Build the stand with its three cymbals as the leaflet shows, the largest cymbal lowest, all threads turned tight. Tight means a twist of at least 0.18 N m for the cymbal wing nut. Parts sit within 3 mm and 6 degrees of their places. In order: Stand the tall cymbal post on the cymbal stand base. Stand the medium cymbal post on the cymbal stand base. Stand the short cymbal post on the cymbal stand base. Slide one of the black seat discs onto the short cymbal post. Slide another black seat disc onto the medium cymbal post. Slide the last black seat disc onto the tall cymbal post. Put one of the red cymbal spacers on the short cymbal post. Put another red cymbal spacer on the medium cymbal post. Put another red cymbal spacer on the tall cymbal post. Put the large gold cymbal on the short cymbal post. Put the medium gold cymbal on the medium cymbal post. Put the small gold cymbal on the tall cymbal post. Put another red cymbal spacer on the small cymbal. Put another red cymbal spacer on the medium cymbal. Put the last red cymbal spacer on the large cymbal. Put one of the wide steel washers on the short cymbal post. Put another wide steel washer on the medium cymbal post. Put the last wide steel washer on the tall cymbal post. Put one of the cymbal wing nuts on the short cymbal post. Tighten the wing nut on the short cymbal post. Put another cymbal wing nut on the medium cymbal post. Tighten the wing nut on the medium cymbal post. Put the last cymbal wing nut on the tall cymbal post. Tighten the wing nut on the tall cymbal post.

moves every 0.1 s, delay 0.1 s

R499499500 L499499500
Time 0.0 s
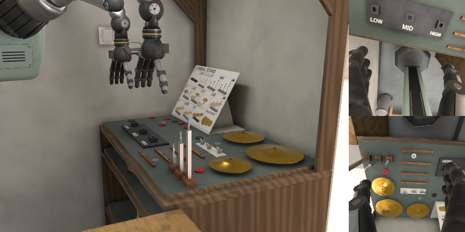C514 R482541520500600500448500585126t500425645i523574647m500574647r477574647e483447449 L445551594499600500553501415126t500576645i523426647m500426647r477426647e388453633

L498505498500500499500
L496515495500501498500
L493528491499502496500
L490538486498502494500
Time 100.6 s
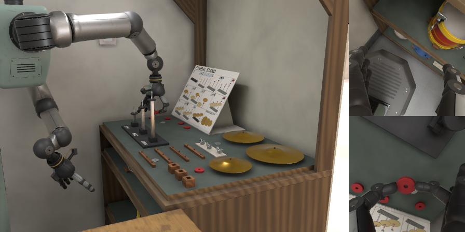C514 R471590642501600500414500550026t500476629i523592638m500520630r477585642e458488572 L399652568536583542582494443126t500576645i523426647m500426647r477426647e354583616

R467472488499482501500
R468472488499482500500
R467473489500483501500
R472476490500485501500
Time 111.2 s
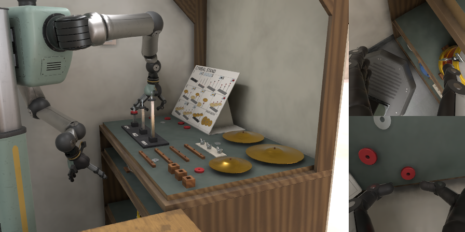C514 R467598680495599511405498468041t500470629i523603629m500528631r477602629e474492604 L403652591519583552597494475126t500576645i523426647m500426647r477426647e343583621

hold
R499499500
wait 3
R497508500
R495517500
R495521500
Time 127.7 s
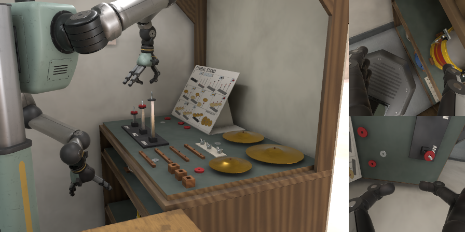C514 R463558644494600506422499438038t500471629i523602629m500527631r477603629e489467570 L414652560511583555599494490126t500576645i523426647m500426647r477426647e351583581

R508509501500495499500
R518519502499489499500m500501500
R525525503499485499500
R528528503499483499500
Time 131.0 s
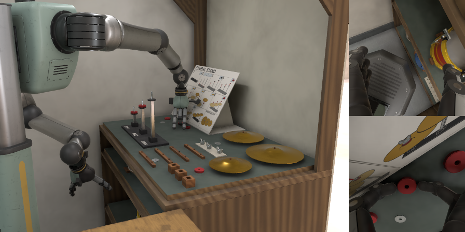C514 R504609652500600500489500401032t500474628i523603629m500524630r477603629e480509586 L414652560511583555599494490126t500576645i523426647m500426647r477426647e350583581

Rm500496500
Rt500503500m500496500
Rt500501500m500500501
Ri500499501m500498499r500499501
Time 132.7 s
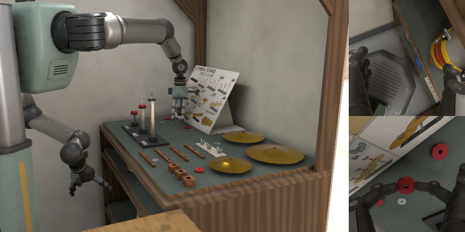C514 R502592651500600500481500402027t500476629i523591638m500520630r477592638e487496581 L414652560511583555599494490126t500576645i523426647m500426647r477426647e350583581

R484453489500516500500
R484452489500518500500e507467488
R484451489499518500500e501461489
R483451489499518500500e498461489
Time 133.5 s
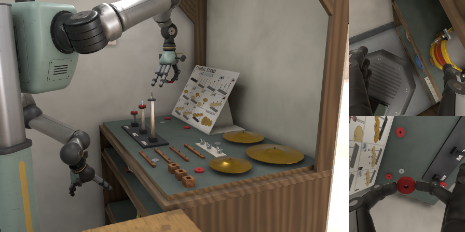C514 R490552641500600500434501424027t500476629i523591638m500520630r477592638e491465567 L414652560511583555599494490126t500576645i523426647m500426647r477426647e350583581

R490471494500510500500e493481495
R494484496500506500500e495490498
hold
R499499500
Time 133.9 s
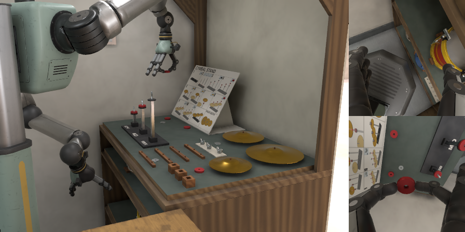C514 R487544639500600500427501432027t500476629i523591638m500520630r477592638e489459565 L414652560511583555599494490126t500576645i523426647m500426647r477426647e350583581

R499499500
R498499499
B493500497
B480501491
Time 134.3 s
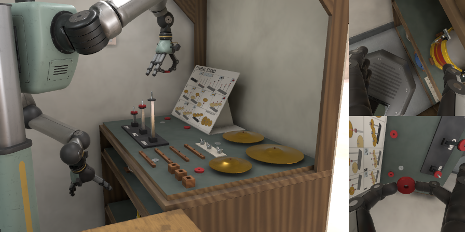C514 R487545639500600500427500432027t500476629i523591638m500520630r477592638e489459564 L413652560511583554599494490126t500576645i523426647m500426647r477426647e350583580

R497498496500500500500 B466502485
R496495494 B454503481
B445504477
B441504474
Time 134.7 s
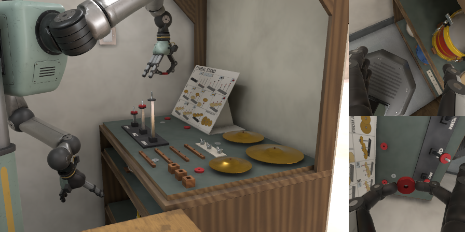C514 R484544615500600500423500436027t500476629i523591638m500520630r477592638e482459541 L406652541514583554599494484126t500576645i523426647m500426647r477426647e343583565

B439505473
B440505474
B447504477
B457502481
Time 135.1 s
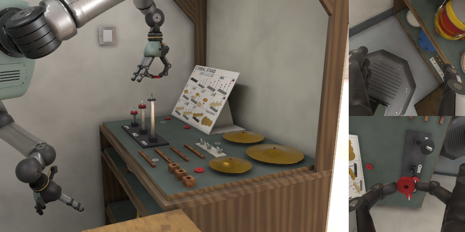C514 R477544585500600500419500442027t500476629i523591638m500520630r477592638e469459512 L393652517518583553597494477126t500576645i523426647m500426647r477426647e334583546

B468502486
B480501491
hold
hold
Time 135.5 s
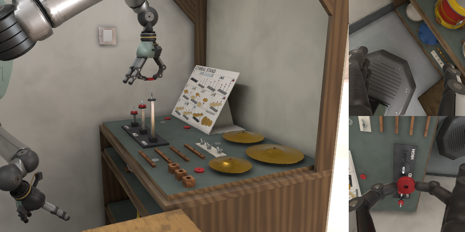C514 R474544574500600500417500444027t500476629i523591638m500520630r477592638e464460501 L388652508520583552596494474126t500576645i523426647m500426647r477426647e330583539

hold
hold
hold
hold
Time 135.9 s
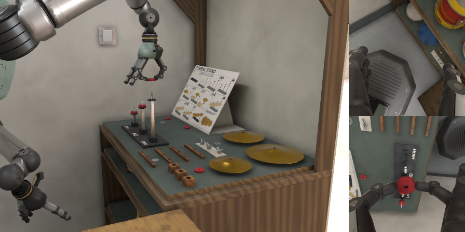C514 R474544575500600500417500444027t500476629i523591638m500520630r477592638e464459501 L389652509520583552596494474126t500576645i523426647m500426647r477426647e330583539

hold
hold
hold
hold
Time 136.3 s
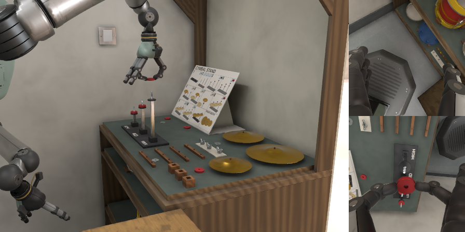C514 R474544575500600500417500444027t500476629i523591638m500520630r477592638e464459501 L389652509520583552596494474126t500576645i523426647m500426647r477426647e330583539

R501499501
R503499502
R502499501
hold
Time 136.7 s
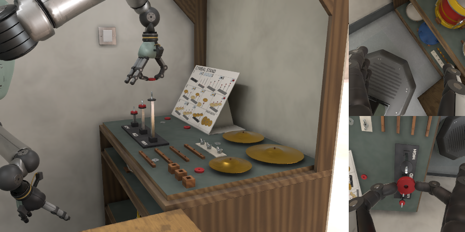C514 R475544575500600500417500444027t500476629i523591638m500520630r477592638e463460502 L389652508520583552596494474126t500576645i523426647m500426647r477426647e330583539

hold
hold
R499507497
R500516495
R500520496
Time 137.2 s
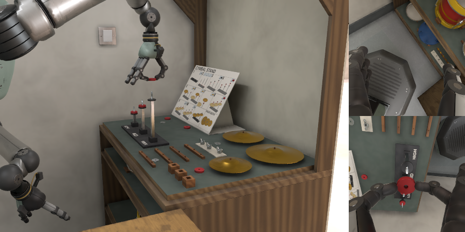C514 R476547574500600500417500444027t500476629i523591638m500520630r477592638e465461501 L389652508520583552596494474126t500576645i523426647m500426647r477426647e330583539

R499517498
R497513500
R496508503
R496504502
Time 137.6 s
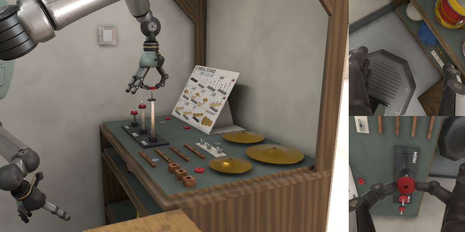C514 R476554574500600500417500444027t500476629i523591638m500520630r477592638e466465502 L389652508520583552596494474126t500576645i523426647m500426647r477426647e330583539

hold
hold
R499499500
hold
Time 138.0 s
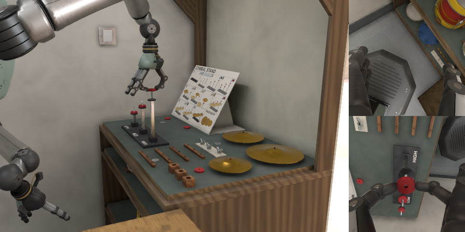C514 R475555574500600500417500444027t500476629i523591638m500520630r477592638e467465502 L389652508520583552596494474126t500576645i523426647m500426647r477426647e330583539

hold
R499500500
R499501501
R498501501
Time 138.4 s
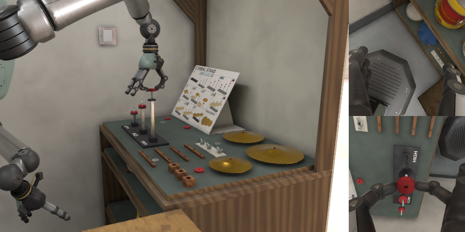C514 R476555575500600500417500444027t500476629i523591638m500520630r477592638e466465502 L389652508520583552596494474126t500576645i523426647m500426647r477426647e330583539

R497502501
hold
R498500500
hold
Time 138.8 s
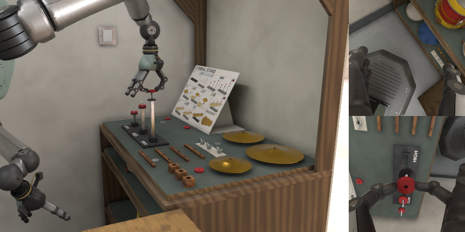C514 R475556575500600500417500444027t500476629i523591638m500520630r477592638e466466503 L389652508520583552596494474126t500576645i523426647m500426647r477426647e330583539

hold
R499503499
R499506499
R499508499
R499510499
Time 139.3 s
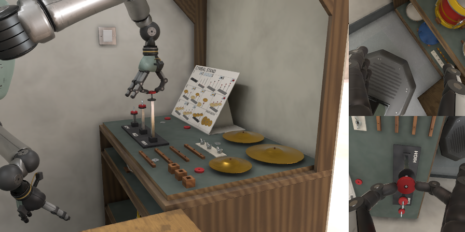C514 R475558575500600500417500444027t500476629i523591638m500520630r477592638e467467503 L389652508520583552596494474126t500576645i523426647m500426647r477426647e330583539

R499512499
R498511499t500502499m500496498
R498506500t500501500m500499500
Rt500499500m500501500
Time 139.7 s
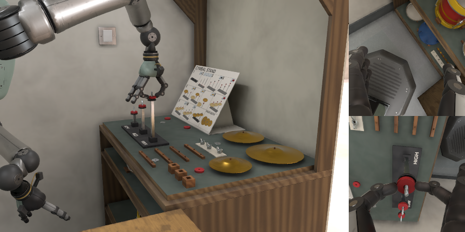C514 R475563575500600500417500444027t500476629i523591638m500520630r477592638e468469503 L389652508520583552596494474126t500576645i523426647m500426647r477426647e330583539

hold
R499500499t500499500m500501500
Rt500498500m500501500
Rt500496500m500503500
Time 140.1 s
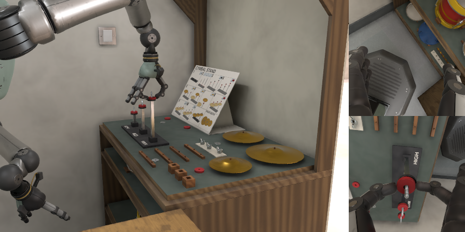C514 R475563575500600500417500444030t500474629i523591638m500522631r477592638e468470503 L389652508520583552596494474126t500576645i523426647m500426647r477426647e330583539

Rt500495500m500504500
Rt500497500i500503498m500504500r500503498
Rt500500501i500507495r500506495
Rt500501500
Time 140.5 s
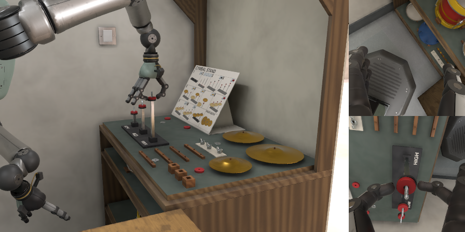C514 R475563575500600500417500444037t500471629i523593637m500526631r477593637e468470503 L389652508520583552596494474126t500576645i523426647m500426647r477426647e330583539

Rt500501500
Ri500504497r500505496
Ri500504497
Ri500504496
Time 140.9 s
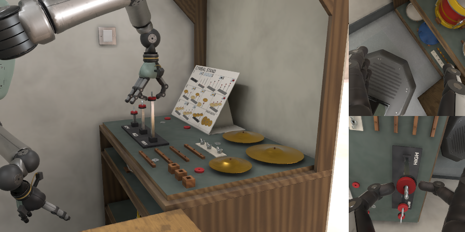C514 R476563575500600500417500444037t500472629i523598633m500526631r477596635e468470503 L389652508520583552596494474126t500576645i523426647m500426647r477426647e330583539

R498497500i500504496r500504497
R498487500r500504497
R498476500i500504496r500504496
R498471500r500503497
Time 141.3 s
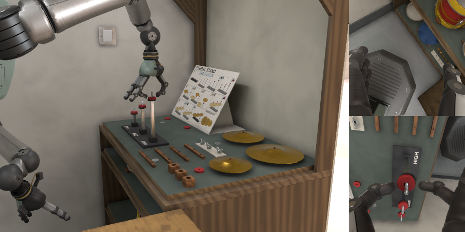C514 R476558575500600500417500444037t500472629i523598633m500526631r477600632e467467503 L389652509520583552596494474126t500576645i523426647m500426647r477426647e330583539

R498474500r500504496
R498485500i500506494r500503498
R499495499
Rr500503497
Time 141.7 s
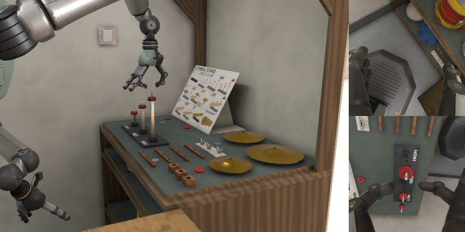C514 R475551575500600500417500444037t500472629i523599633m500526631r477600631e466464502 L389652508520583552596494474126t500576645i523426647m500426647r477426647e330583539

R499499500i500504496
Ri500502498
Rt500495507i500499501m500506506r500497503
Rt500482515i500492506m500520514r500488509
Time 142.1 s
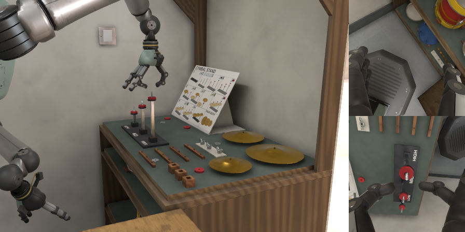C514 R475551575500600500417500444040t500471630i523598634m500528632r477602630e466464502 L389652508520583552596494474126t500576645i523426647m500426647r477426647e330583539

Rt500466517i500484510m500536516r500479514
Rt500461510i500479512m500539509r500480513
Rt500472503i500483508r500483509
Rt500483498
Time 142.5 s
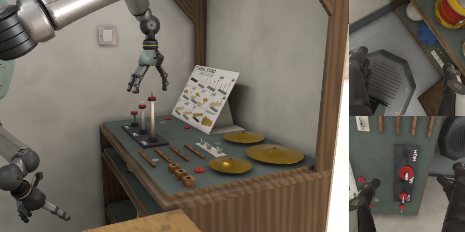C514 R475551575500600500417500444121t500432647i523578645m500571647r477580645e466464502 L389652508520583552596494474126t500576645i523426647m500426647r477426647e330583539

Ri500496501m500503499
hold
R500498498501501499500t500501500i500498500m500499500r500497500
R511491494503503496500t500502501i500499501
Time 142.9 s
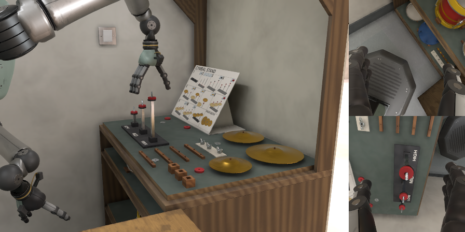C514 R476551575501600500417501445126t500425645i523573647m500573647r477574647e466464502 L389652509520583552596494474126t500576645i523426647m500426647r477426647e330583539

R523484488505506492500t500508502i500496501m500496501r500496501e506489480
R533484483506508489500t500502500i500497500m500497500r500499500e508489474
R539489480506509487500t500503499i500497500m500496500r500496500e510494473
R543497479507510485500i500497499m500497499e512500473
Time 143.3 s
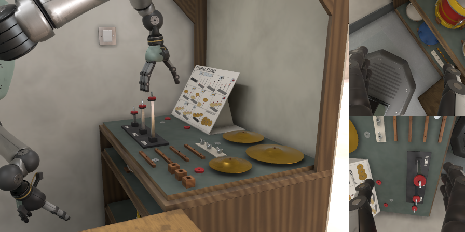C514 R490546569516598508412518455121t500430646i523569647m500569647r477570647e470460491 L389652508520583552596494474126t500576645i523426647m500426647r477426647e330583539

R543503480506510485500t500502500i500499500m500499500r500499500e511503476
R544509479505510485500t500511502i500494501m500494501r500495501e511507480
R544512479505510485500t500501500i500499500m500498500r500498500
R543516479505510485500t500501499i500497499m500497499r500497499e515522484
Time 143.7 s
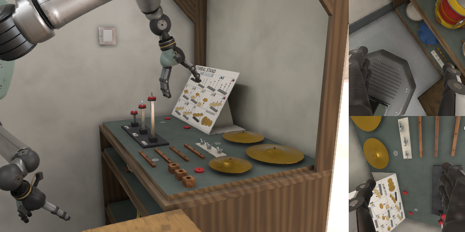C514 R510549560538592512413540471111t500436647i523565648m500564647r477565648e475462481 L389652508520583552596494474126t500576645i523426647m500426647r477426647e330583539

R543518480504510485500t500501500i500500499m500500499r500500499e516529486
R543521479503510485500t500498498i500501499r500501499e514530491
R541522480503509484500t500501499i500498500m500498500r500498500e512530494
R540525481502509484500t500501500i500498500r500498500e510531498
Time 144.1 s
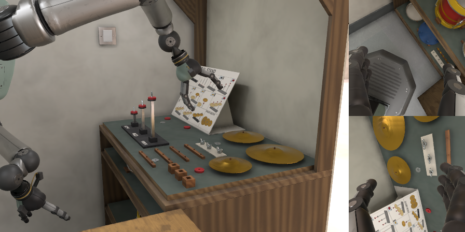C514 R530558552559580510421560486111t500434645i523564647m500564647r477565647e481475476 L389652508520583552596494474126t500576645i523426647m500426647r477426647e330583539

R538527482502509484500t500510502i500494501m500494501r500494501e509534503
R538530483501510484500t500502500i500498500m500498500r500498500e507539505
R536534483501510484500t500501500m500499500e504539509
R534537484500510483500t500508501i500496501m500495501r500496501e500541515
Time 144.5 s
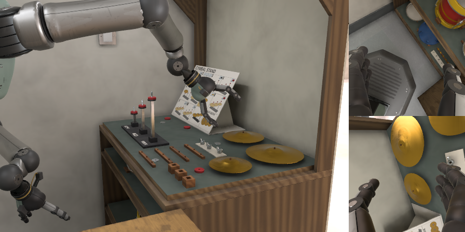C514 R548571545576565502435576498104t500438646i523561647m500560647r477561647e484490478 L389652508520583552596494474126t500576645i523426647m500426647r477426647e330583539

R530537487499509484500t500500499i500498500m500498500r500498500e498542521
R524536489499508486500t500500499i500500499m500501500r500500499e495537525
R516529492499506489500t500504500i500497500m500498500r500497500
R508516496500503493500t500499499i500500499m500500499r500500499
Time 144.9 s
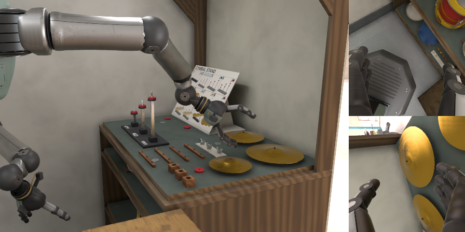C514 R560586540587549491452587504100t500441646i523559647m500558647r477559647e482505487 L389652509520583552596494474126t500576645i523426647m500426647r477426647e330583539

Rt500502500i500498500m500499500r500498500
Rt500498499i500501500m500501500r500501500
Rm500501500
R499501500
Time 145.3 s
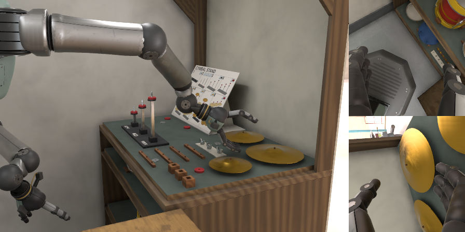C514 R561588539588547491454588505099t500441645i523558647m500558647r477559647e482506488 L389652508520583552596494474126t500576645i523426647m500426647r477426647e330583539

R505508502
R511515504r500499500
R514513504
R516508501500500500500t500501500i500499500m500499500e496516505
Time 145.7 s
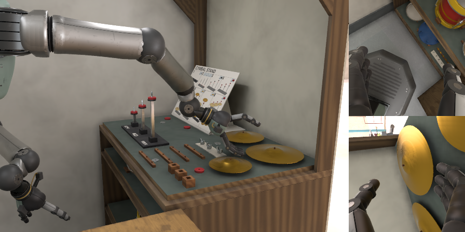C514 R565593541588547490454588505100t500441645i523559647m500558647r477558647e480511491 L389652509520583552596494474126t500576645i523426647m500426647r477426647e330583539

R517502499t500503500e497514502
R516500496t500507501i500497500m500497500r500498500
R515500496500500498500t500516501i500493501m500493501r500494501
R512500497t500517501i500492501m500492501r500492501
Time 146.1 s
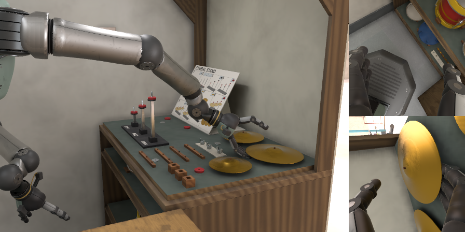C514 R573594540588546490454589505090t500447646i523555647m500555647r477555647e479515492 L389652508520583552596494474126t500576645i523426647m500426647r477426647e330583539

R511499499500500498500t500520499i500490501m500490501r500491501
R510498499t500513499
R510499498499500498500t500509499i500495500r500495500
R510499498t500503500i500498500m500498500r500498500
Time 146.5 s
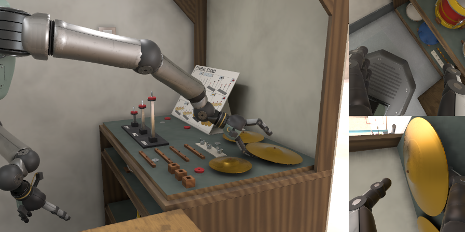C514 R578595540589544490456590505065t500464645i523547648m500547648r477546648e477518495 L389652508520583552596494474126t500576645i523426647m500426647r477426647e330583539

R510499498500500498500t500487500i500497499m500497499r500498499
R512497496500500497500t500490500i500496499m500495499r500497499
R510496496500500497500i500495499m500494499r500496499
R509496495500500496500t500501499i500499500m500498500r500500499
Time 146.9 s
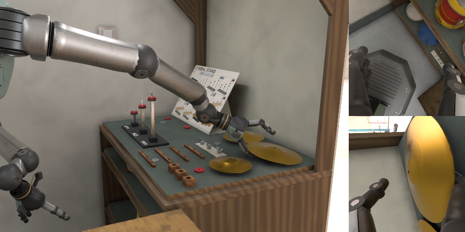C514 R579596541590543490457590504072t500456645i523546646m500546646r477545647e475522497 L388652509520583552596493474126t500576645i523426647m500426647r477426647e330583539

R508496495500501496500t500508499i500498500m500497500r500499500
R507496495500501496500m500498501
R507496495500501495500
R506497495500501495500i500497501
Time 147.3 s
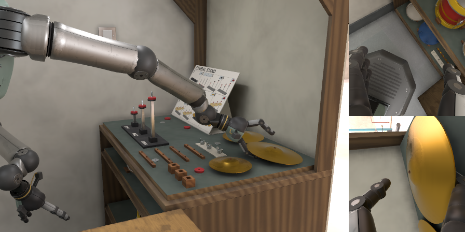C514 R579595541591539490461592504066t500463645i523547646m500547646r477545646e475522497 L388652509520583552596493474126t500576645i523426647m500426647r477426647e330583539

R505497495500501495500
R505497495500500495500
R504497495500500495500
R504497495500501494500
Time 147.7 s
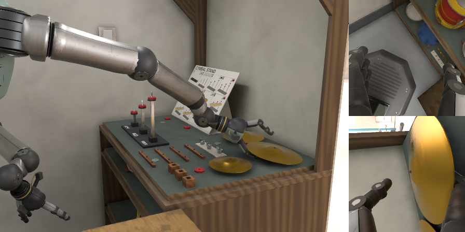C514 R579595541593535491465594504064t500464644i523546646m500546646r477544646e475523497 L389652509520583552596494474126t500576645i523426647m500426647r477426647e330583539

R503498496499501494500
R502498496499500495500
R502498496499500495500
R501498496499500495500
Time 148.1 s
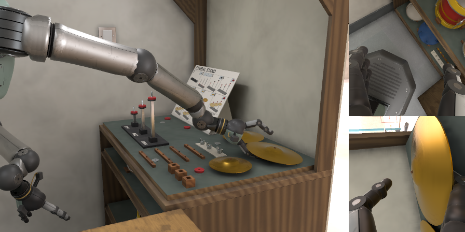C514 R579595540595530490470595503063t500464644i523545647m500544646r477543647e474525497 L389652509520583552596494474126t500576645i523426647m500426647r477426647e330583539

R500497496499500495500
R500498497499500495500
R500497498499501495500
R499497498500500495500
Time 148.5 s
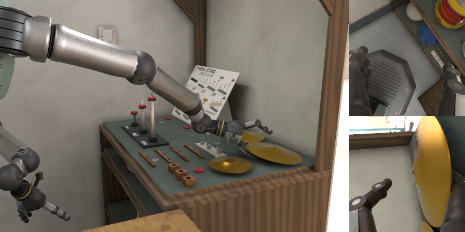C514 R579595540596524489476597502063t500464644i523544647m500544647r477543647e473527498 L389652508520583552596494474126t500576645i523426647m500426647r477426647e330583539

R498497498500500495500
R498497498499500495500t500504500i500495500m500496500r500496500
R498497498499500495500
R498497499499500495500t500504500m500496500r500496500
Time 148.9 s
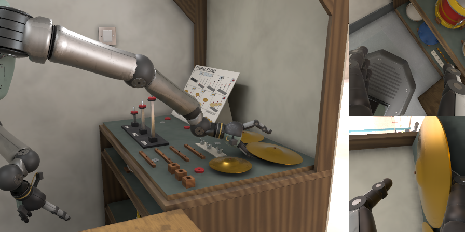C514 R579594540598518489482598502058t500466644i523541647m500542647r477541647e472529499 L389652508520583552596494474126t500576645i523426647m500426647r477426647e330583539

R498497499500500495500t500504500i500496500m500495500r500496500
R497496499500500495500t500505500i500495500m500495500r500496500
Rt500505499i500494500m500495500r500495500
Rt500506499i500493500m500494500r500494500
